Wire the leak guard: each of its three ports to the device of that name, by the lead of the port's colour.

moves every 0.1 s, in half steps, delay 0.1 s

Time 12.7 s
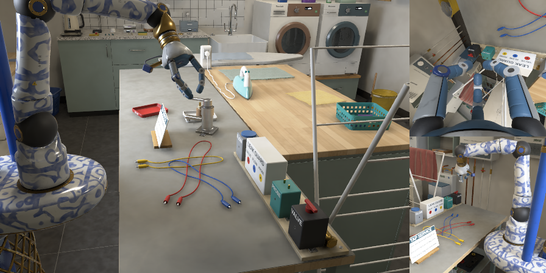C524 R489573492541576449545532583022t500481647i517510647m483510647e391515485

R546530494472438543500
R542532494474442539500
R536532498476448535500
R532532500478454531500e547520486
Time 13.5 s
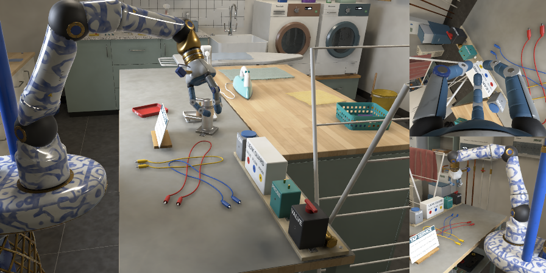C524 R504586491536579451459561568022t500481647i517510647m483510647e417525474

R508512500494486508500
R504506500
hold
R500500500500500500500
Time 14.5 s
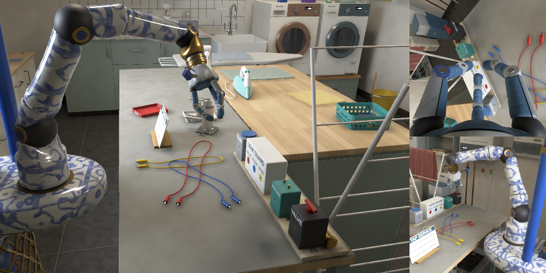C524 R505590491537579451452561563022t500481647i517510647m483510647e418527474

R500540500e500540500
R500548500e500544500
R500554500e502546500
R500552500e502546500
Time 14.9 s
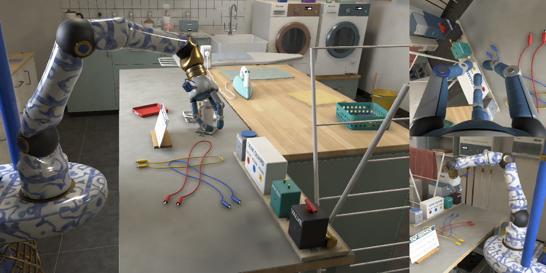C524 R505600492537579451452561563022t500481647i517510647m483510647e419536474

R500546500e500544500
R500544500e500542500
R500540500e500542500
R500540500e500542498
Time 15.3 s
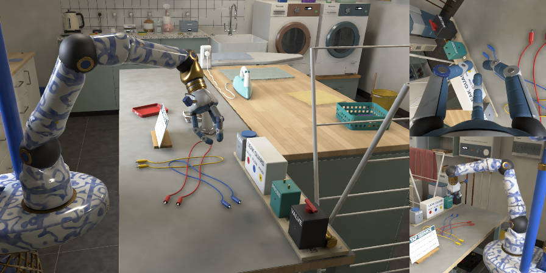C524 R506609492537579451453561563022t500481647i517510647m483510647e419545474

R498540500e498542498
R498542500e498542500
R500542500e500542500
R500540500e500542500
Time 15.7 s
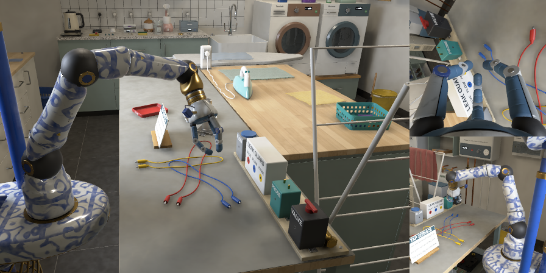C524 R505617492537579451453561563022t500481647i517510647m483510647e419552474

R500540498e500542500
R500542500e500542500
R500542500e500542500
R500540500e500542500
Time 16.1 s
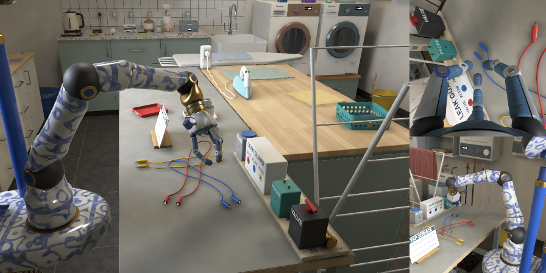C524 R505627492537579451453561563022t500481647i517510647m483510647e419563474

R500540500e498542500
R500542500e500542500
R500538500e498542500
R500530500e496542500
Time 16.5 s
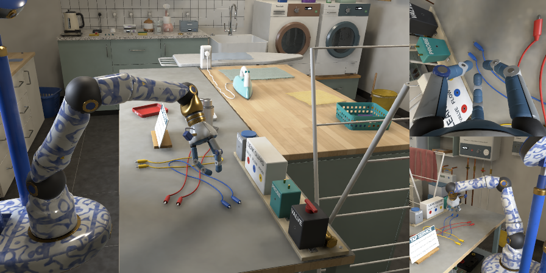C524 R505635492537579451452561563022t500481647i517510647m483510647e419572474

R500518500e498530500
R500508500
hold
hold
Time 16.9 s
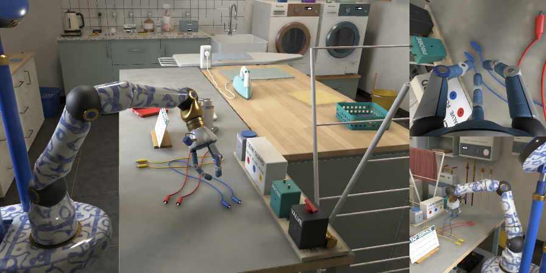C524 R505638492537579451453561563022t500481647i517510647m483510647e418576474

R500500500
hold
R502502496i498499499m502499499
R509510482t500504498i494496497m506496497
R516520469t500501500i499499500m501499500
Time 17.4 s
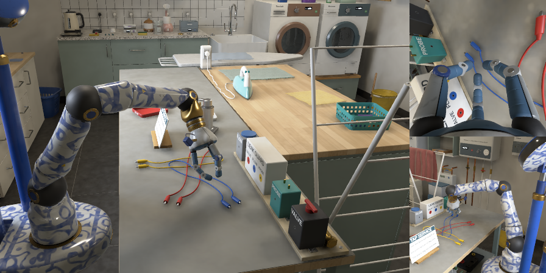C524 R506638490537579451453561563019t500482646i515509646m485509646e419576473

R518526463t500503499i496497498m504497498
R518530465500502500500t500506498i492496496m508496496
R518532469t500499501i502501501m498501501
R516534471
